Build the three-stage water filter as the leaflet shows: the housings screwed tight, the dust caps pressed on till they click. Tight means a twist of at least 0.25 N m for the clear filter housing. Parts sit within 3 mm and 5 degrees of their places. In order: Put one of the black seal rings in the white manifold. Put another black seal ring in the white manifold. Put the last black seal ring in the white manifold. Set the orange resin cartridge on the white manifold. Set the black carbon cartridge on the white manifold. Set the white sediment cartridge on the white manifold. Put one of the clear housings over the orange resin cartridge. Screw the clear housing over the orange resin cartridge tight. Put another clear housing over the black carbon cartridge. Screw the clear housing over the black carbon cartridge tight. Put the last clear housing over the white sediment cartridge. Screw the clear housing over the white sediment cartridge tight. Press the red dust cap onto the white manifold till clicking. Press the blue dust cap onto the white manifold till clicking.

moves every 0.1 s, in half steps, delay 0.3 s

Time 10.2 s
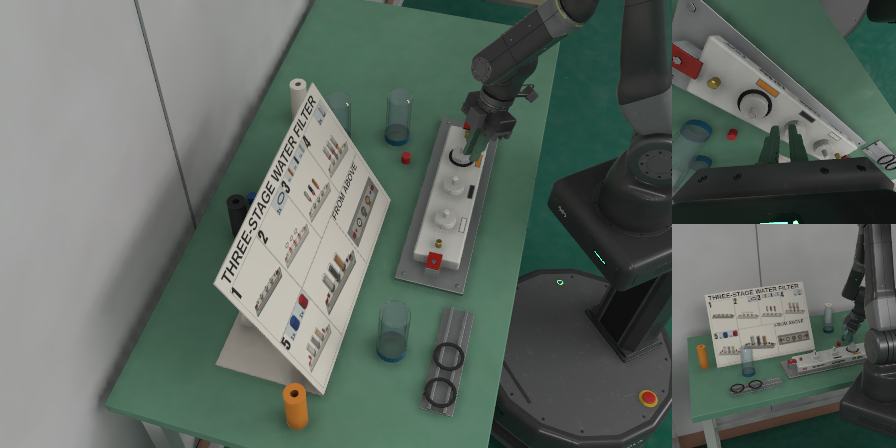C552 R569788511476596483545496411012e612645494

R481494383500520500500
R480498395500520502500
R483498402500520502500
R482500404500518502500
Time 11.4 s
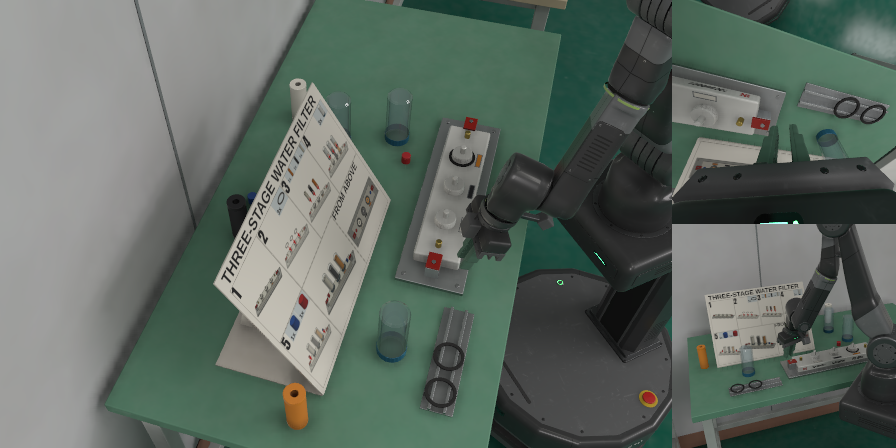C552 R557787439471596499502500400015e612650451

R480544387500516502500
R485548411500512502500
R491546447500508502500
R496532479
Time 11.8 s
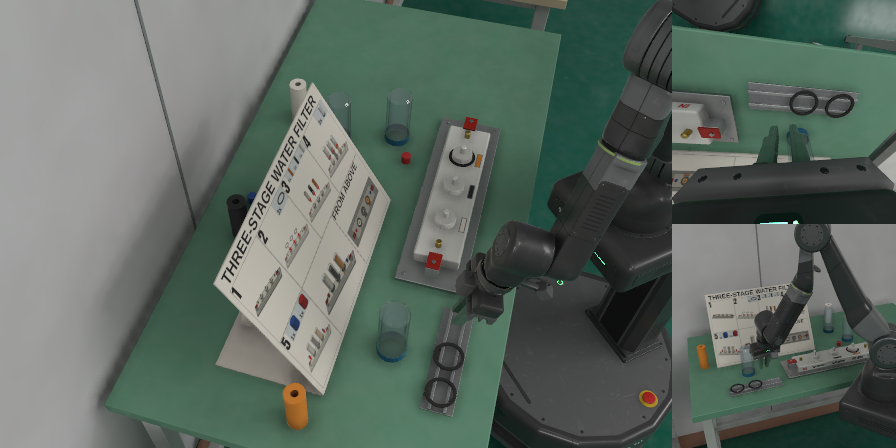C552 R552793413469595505487500401015e608660433

R499514494498502502500
hold
hold
hold
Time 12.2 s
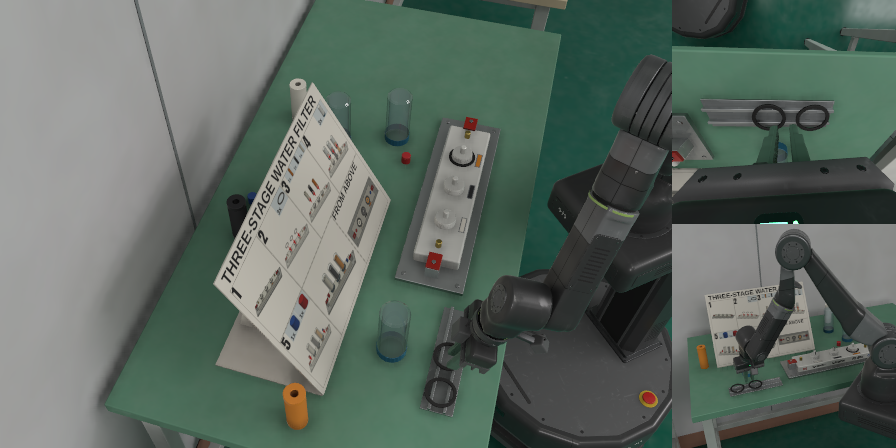C552 R550802402468595507481501402015e605667425

hold
R501498504
R501498506
hold
hold
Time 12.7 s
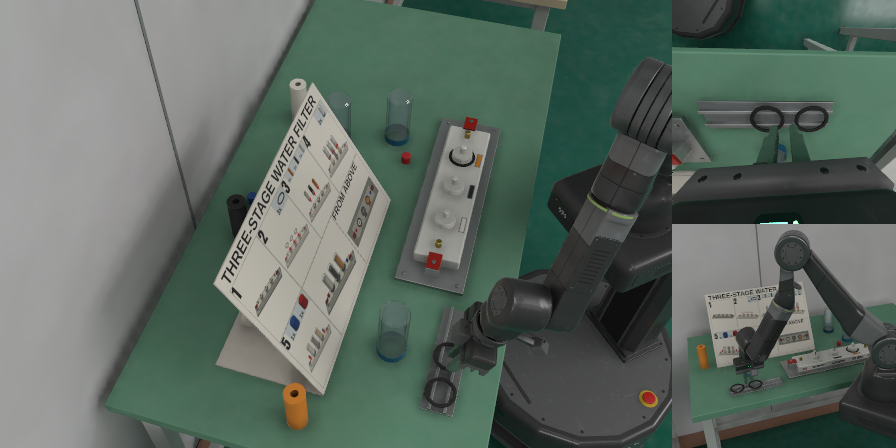C552 R550802402468595506481500402015e605667425

hold
R495518505
R489536506
R489538506
R497526503
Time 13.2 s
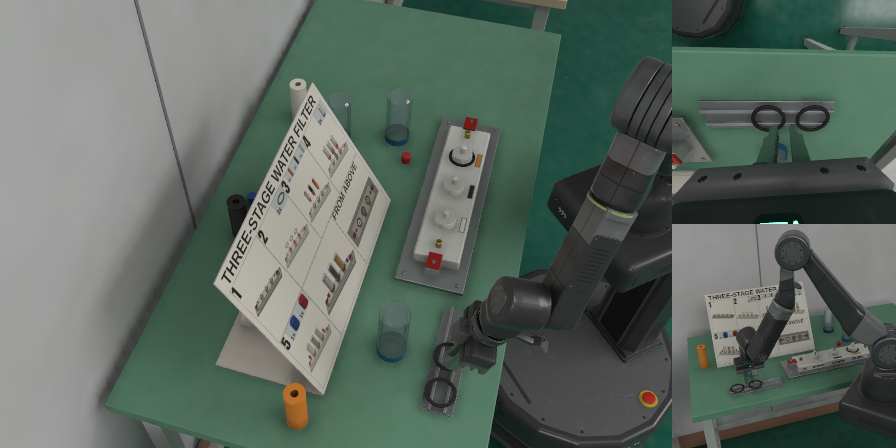C552 R550804403468595506481500402015e604668424

hold
R502502502
hold
R500498502500500500485
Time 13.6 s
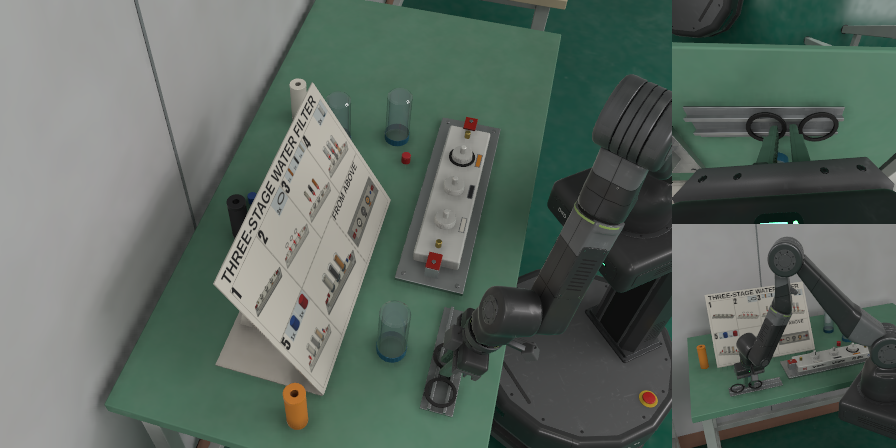C552 R548810403468595506481500402015e600672422

R502498500
hold
hold
hold
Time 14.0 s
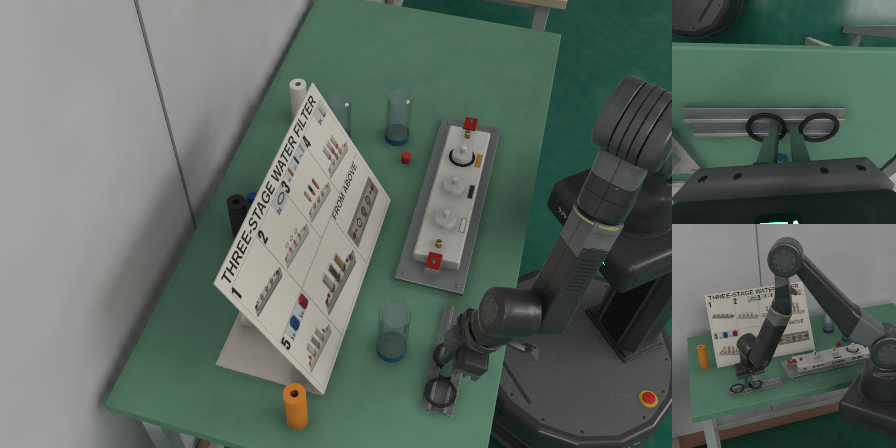C552 R548810403468595506481500402015e600672422

hold
hold
hold
R501482504500498500500
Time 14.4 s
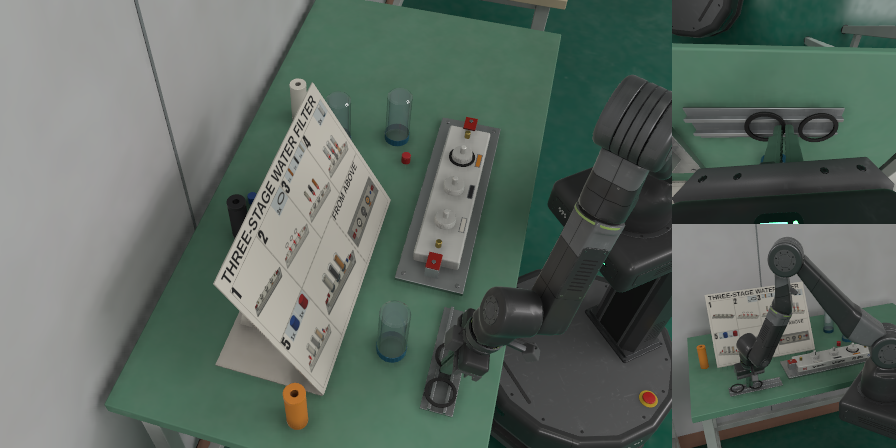C552 R548809403468594506481500402004e600672422

R502460511500496498500
R507436534500490498500
R511426562500482498500
R518432588498476498500
R520446605501472496500
R522458613501468496500
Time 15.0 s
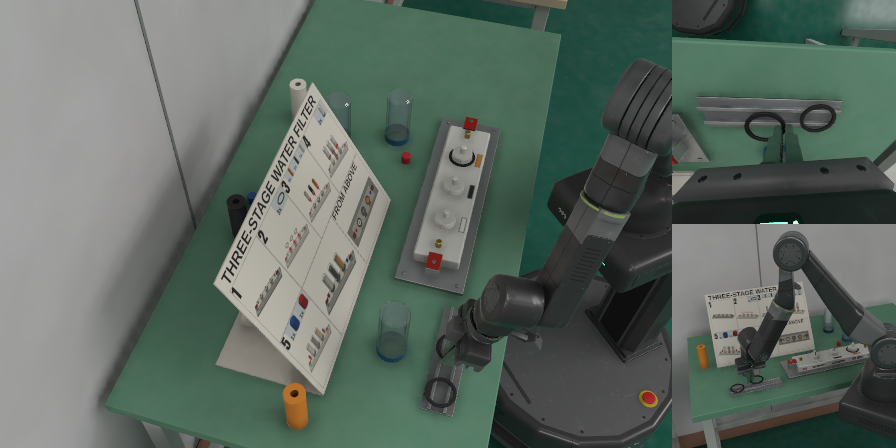C552 R549800407468595505487500401004e605662431

R522466615500466498500
R522474613500466498500
R521482609500466498500
R519486600500468500500
